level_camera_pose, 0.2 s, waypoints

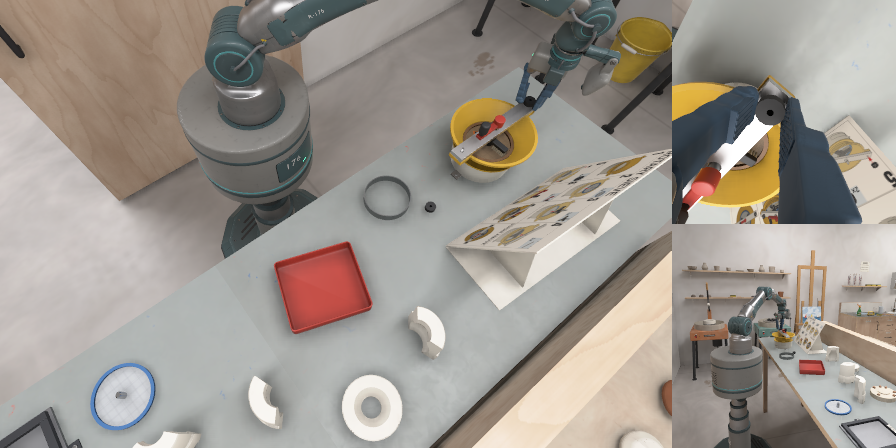R 502 778 730, 0 100 0, 88 0 -47, 26. Base. Camera 928, 0 90 45, 100 0 0
R626694432500600500588500453026 B500500500

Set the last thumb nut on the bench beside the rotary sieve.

R626694433500600500599500484000
